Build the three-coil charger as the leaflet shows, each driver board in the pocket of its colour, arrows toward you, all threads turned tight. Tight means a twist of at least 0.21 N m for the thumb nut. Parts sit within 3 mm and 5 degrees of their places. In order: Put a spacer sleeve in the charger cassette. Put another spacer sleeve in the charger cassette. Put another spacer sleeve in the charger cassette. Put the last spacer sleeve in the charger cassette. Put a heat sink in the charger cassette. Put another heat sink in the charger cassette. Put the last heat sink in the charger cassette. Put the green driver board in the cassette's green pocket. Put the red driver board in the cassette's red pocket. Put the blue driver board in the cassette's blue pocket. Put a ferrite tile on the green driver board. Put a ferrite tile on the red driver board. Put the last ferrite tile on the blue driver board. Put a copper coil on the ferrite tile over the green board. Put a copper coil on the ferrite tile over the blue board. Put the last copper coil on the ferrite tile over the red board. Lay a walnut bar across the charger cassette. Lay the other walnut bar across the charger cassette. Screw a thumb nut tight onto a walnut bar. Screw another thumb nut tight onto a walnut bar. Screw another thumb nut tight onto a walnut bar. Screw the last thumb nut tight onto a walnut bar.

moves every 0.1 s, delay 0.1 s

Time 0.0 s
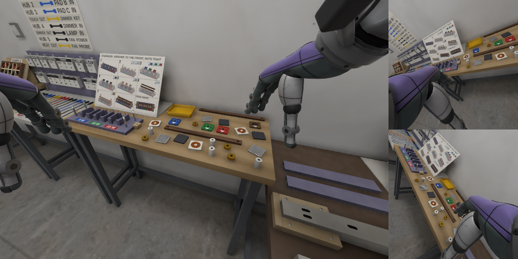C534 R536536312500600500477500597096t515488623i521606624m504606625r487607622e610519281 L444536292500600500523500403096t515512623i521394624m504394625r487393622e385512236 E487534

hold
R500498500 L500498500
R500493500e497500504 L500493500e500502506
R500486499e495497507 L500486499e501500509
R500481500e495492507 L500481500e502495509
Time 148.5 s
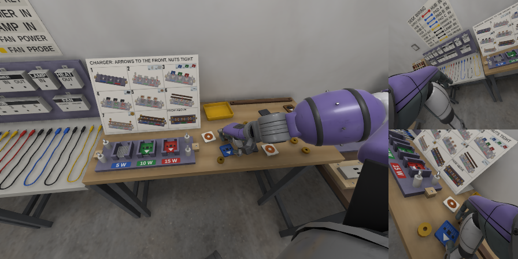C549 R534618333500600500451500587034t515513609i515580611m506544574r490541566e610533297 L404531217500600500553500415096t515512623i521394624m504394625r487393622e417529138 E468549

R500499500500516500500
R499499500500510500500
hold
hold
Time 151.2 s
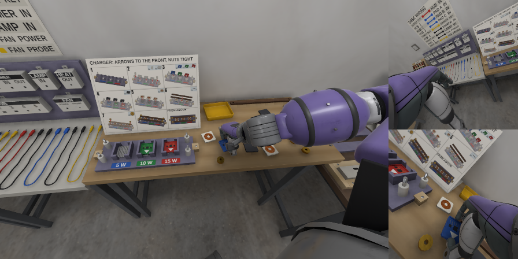C549 R529612333502600498471502596028t517518607i517577608m506545566r490542558e606535302 L404531217500600500553500415096t515512623i521394624m504394625r487393622e417530138 E468549

R457477498497504497500
R452489499498504497500t500512496i501487496m500500498r500501498e452513542
R450497499498504497500
R448501498498504497500
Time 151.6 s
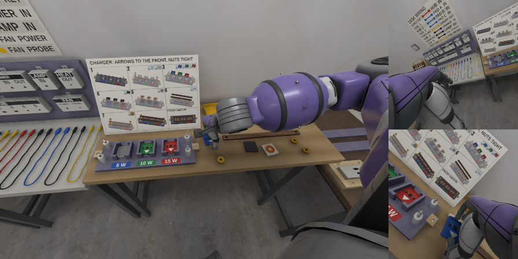C549 R509606332506600494477507597028t517518607i516577608m506545564r490543556e586541318 L404531217500600500553500415096t515512623i521394624m504394625r487393622e417529138 E468549

R448503497498504497500
R449503498498504497500e439511521
R448504498498504497500e438508516
R448503498498504497500e439507510
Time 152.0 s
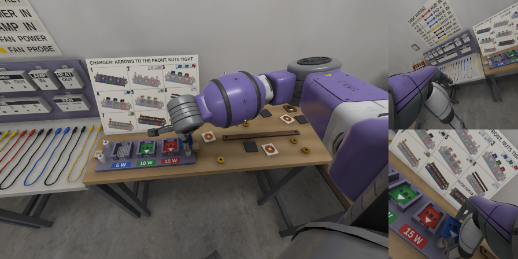C549 R487607330510599490484511598028t517518607i516577608m506545563r490543556e559546328 L404531217500600500553500415096t515512623i521394624m504394625r487393622e417529138 E468549

R448503497498504498500e442507504
R449503497498503498500e444506499
R449504498499503498500e445505494
R449504498e449504491
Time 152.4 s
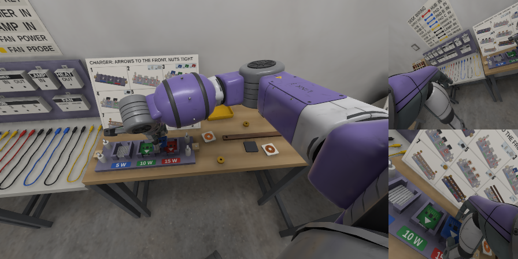C549 R464608329514598486490515598028t517518607i516577608m506545563r490543556e533548328 L404531217500600500553500415096t515512623i521394624m504394625r487393622e417529138 E468549

R449503497e451503488
R450503497e453502485
R451503498
R459504499
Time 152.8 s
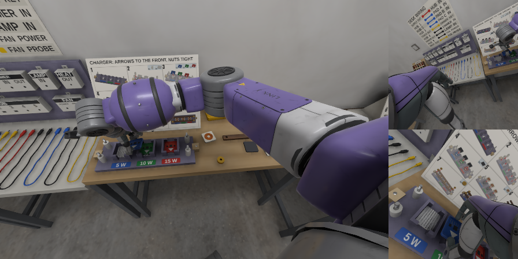C549 R442610328514598486491515598028t517518607i516577608m506545563r490543556e512549321 L404531217500600500553500415096t515512623i521394624m504394625r487393622e417529138 E468549

R468505499
R482503500
hold
hold
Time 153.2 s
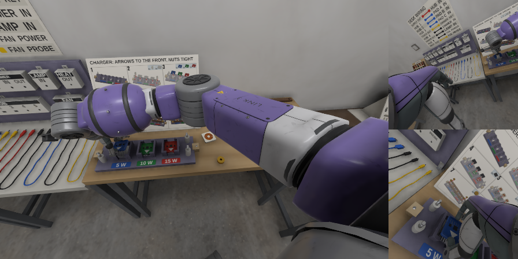C549 R433611327514598487491515598028t517518607i516577608m506545563r490543556e504550316 L404531217500600500553500415096t515512623i521394624m504394625r487393622e417529138 E468549

Rt498511496m500501499
hold
hold
R500501500
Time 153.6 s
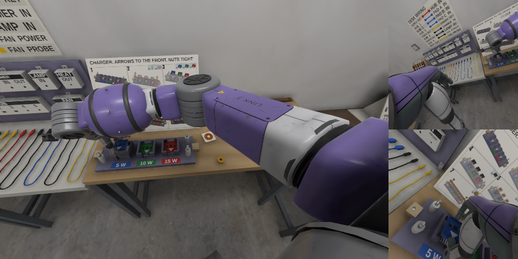C549 R433611328513598487491515598028t516519607i516577608m506546563r490543556e504550316 L404531217500600500553500415096t515512623i521394624m504394625r487393622e417529138 E468549

R501503500500500499500
R501504499
R500504499
R500504500
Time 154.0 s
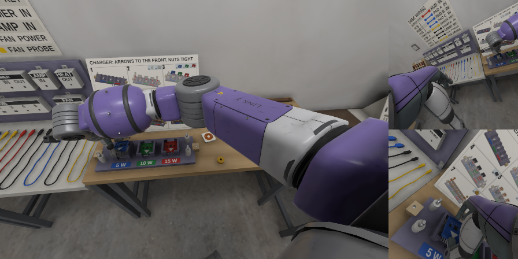C549 R433612327514598487491515598028t515519607i516577608m506546563r490543556e504551316 L404531217500600500553500415096t515512623i521394624m504394625r487393622e417529138 E468549

R500504500
R500503501
R499502501
R498500501
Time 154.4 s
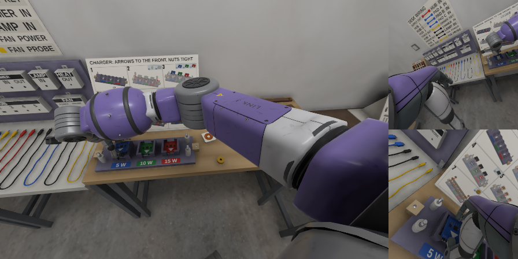C549 R433614328514598487491515599028t515519607i516577608m506546563r490543556e503551316 L404531217500600500553500415096t515512623i521394624m504394625r487393622e417529138 E468549

R497500502
R498500502501500502500
R500502500504501506500
R501503500507500508500
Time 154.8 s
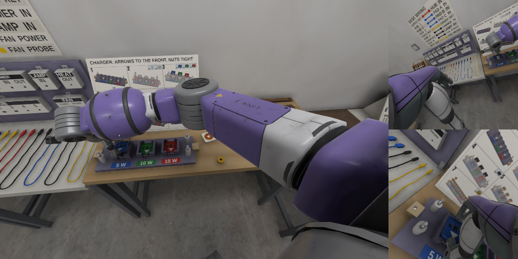C549 R432614328510599489491512599028t515519607i516577608m506546563r490543556e505552316 L404531217500600500553500415096t515512623i521394624m504394625r487393622e417529138 E468549

R502504500507500509500e512502506
R502505499506500507500
R501505500503500503500
R501506500
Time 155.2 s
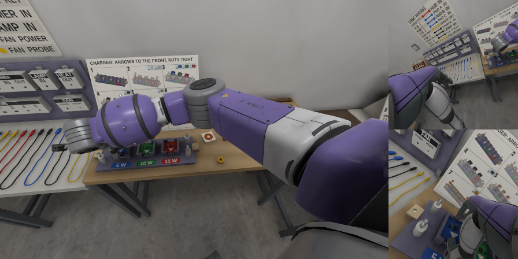C549 R432616328501600498490502599028t515519607i516577608m506546562r490543556e508554318 L404532217500600500553500415096t515512623i521394624m504394625r487393622e417530138 E468549

R500505500500500501500
R501506500
R501508500
R500507500500500500500
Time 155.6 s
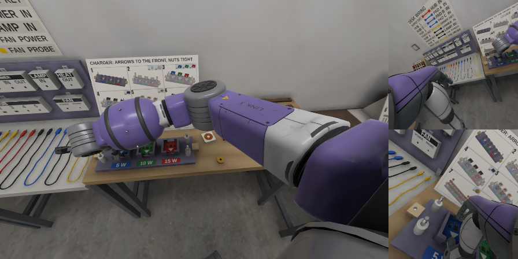C549 R433619328500600498490502599028t516519607i516577608m506546562r490543556e508555317 L404532217500600500553500415096t515512623i521394624m504394625r487393622e418530138 E468549

R501505500
R501503500
R500502500
R500502500500500500500
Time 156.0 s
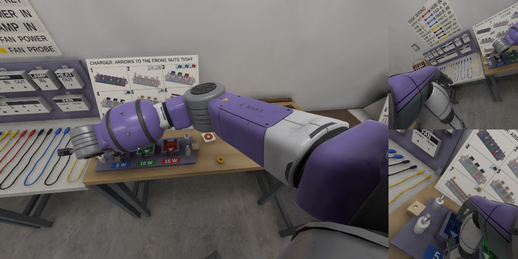C549 R433620328500600499490501599028t516518607i516577608m506546562r490543556e508556317 L404532217500600500553500415096t515512623i521394624m504394625r487393622e417530138 E468549

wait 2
Rt500506498i501493498
R500501500t500499500i500499500
Ri500501500
Rt500498501i500502501
Rt499498502i499503503
Rt499497502i499503503
R500498500i499502503
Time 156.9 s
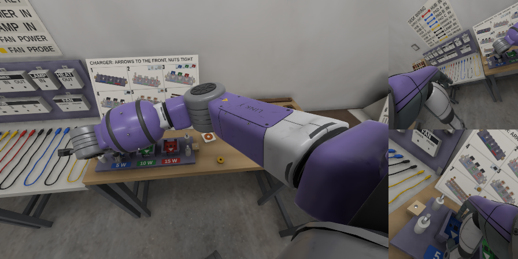C549 R433620328500600499490501599033t515515609i515580611m506546562r490543556e509556317 L404531217500600500553500415096t515512623i521394624m504394625r487393622e417530138 E468549

R500490500t500498501i500501500m500499505r500498504
R502480500i500499499m500498507r500499505
R509472502m500498507r500499505
R519470505500499500500m500500506r500499505e519483515
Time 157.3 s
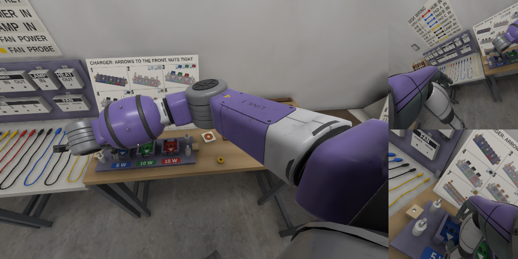C549 R434612328499600499490501599034t515513610i515580610m506543569r490542561e511552320 L404532217500600500553500415096t515512623i521394624m504394625r487393622e418530138 E468549

R534478509m500500505r500499505e533486519
R546489511500499500500e545492519
R552497513500498500500t500500499e552495516
R552502513e553496511
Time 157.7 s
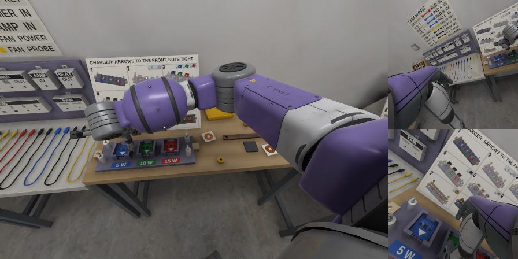C549 R453605333499600499487501599034t515513610i515580610m506543574r490541566e529548327 L404531217500600500553500415096t515512623i521394624m504394625r487393622e417530138 E468549

R552504513500499499500e553496507
R551505512500498499500
R552505513
R552505514500498500500
